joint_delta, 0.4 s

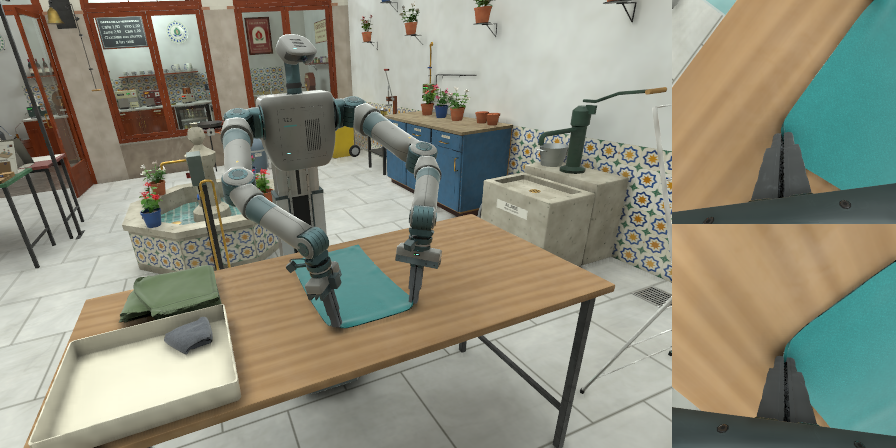R joints 72 13 -91 44 -93 65 -17, 787 -113 28, 8 16 -98, -74 67 5, 2. L joints 71 18 -90 52 84 -65 -11, 776 146 29, 9 -16 -98, -70 -72 5, 2. Torso joints 784. Base. Camera 1693 -371 728, -88 27 -39, 32 94 -7

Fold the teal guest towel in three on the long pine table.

R498609522688486431527499 L491600528671477572525498 B500500500
